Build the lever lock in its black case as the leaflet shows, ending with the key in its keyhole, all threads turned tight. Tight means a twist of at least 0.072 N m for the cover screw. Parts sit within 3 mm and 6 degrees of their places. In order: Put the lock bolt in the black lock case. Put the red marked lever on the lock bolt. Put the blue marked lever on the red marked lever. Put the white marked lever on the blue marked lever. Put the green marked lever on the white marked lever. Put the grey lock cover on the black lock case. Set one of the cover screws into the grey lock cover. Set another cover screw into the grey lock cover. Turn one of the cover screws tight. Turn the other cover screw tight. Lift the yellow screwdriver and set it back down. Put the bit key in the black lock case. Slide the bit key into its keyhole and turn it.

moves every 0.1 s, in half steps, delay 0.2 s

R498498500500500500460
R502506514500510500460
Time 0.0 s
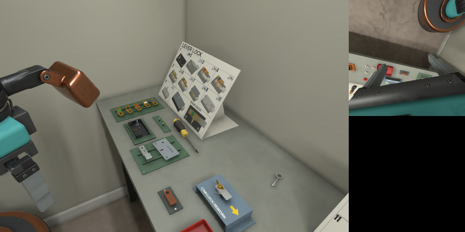C535 R440570304500600500417500555110

R511520535500526500460
R523538563500548500460
R535554588500566500466
R542566605500578500500
R545572613500586498500
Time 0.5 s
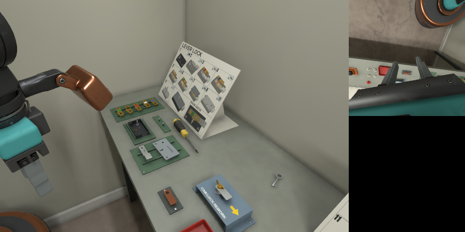C535 R441572308500600500424500564047

R545572617502588498500
R543572617502590498500
R545572617502588498500
R545572617500588498500
R546572619500588498500
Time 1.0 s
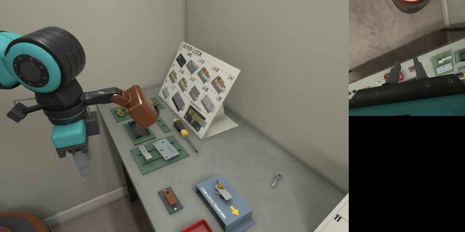C535 R452588332500600500477500597034

R546572619502590500500
R545572617502590500500
R547574616502590500500
R545572617500588498500
R545572617500586498500
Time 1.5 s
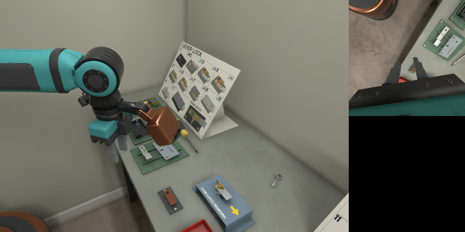C535 R462603355500600500537500593034

R542566607500578498500
R538560597502568500500
R530548579502554500500
R521534558502540500500
R511520537502524500500
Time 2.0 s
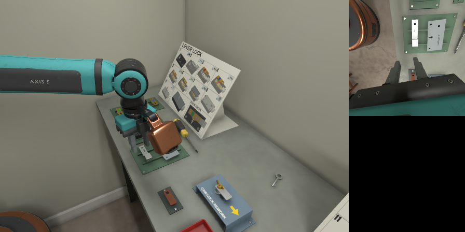C535 R471617377500600500580500560034

hold
R501502508
hold
hold
hold
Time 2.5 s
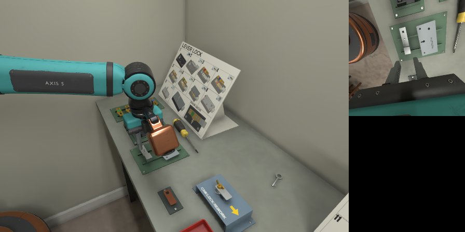C535 R474621383500600500588500548034

hold
hold
R496494499
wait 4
R498516500
R500536502
R500556502498502500500
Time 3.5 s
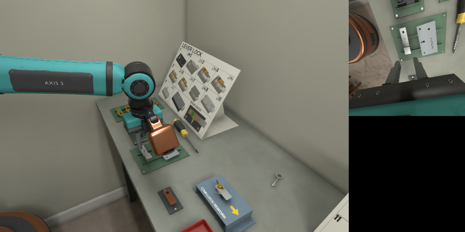C535 R474621383500600501588500548034

R502560502
R500552502
R500540502
R498534500
R498532500
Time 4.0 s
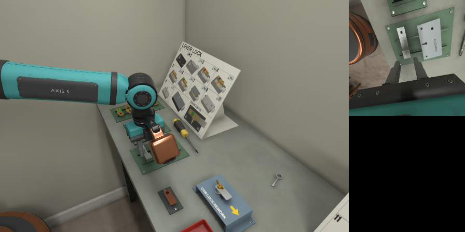C535 R474629383500600500588500547034

R498528500
R498524500
R498516500
R498510498
hold
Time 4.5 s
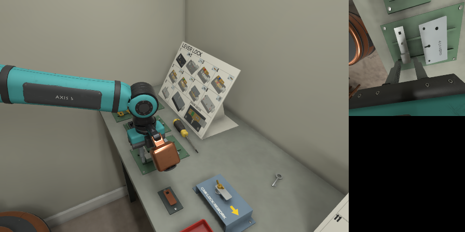C535 R475637384500600500588500547034

hold
hold
R498496500500500498466
hold
hold
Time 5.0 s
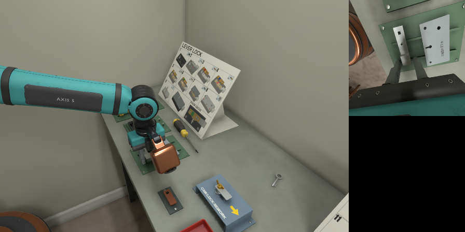C535 R475639383500600500588500547034

hold
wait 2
R498484500
R497470505
R490460530
R483460561
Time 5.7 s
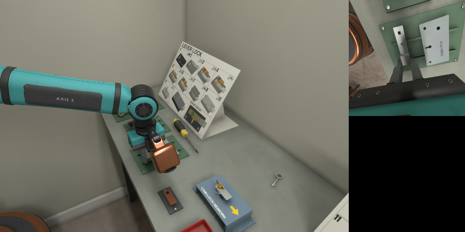C535 R475638384500600499588500547021

R476470599
R471480621
R470492628
R469502622502502502500
R474508597
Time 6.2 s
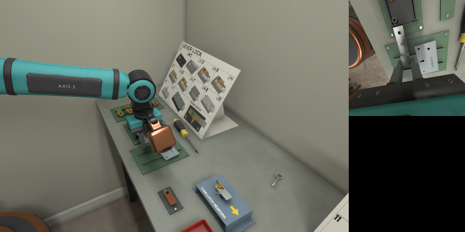C535 R472632399501600499588500547021

R480508572
R488504542
hold
hold
hold
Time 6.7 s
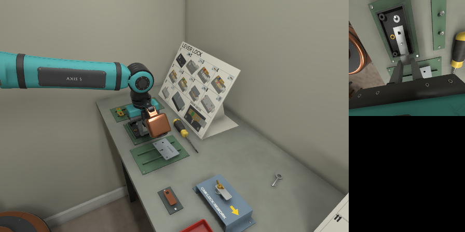C535 R468634415500600500589500546021

hold
R498500500500498500500
R498504498500496498500
R498508498
R498506498
R498504500
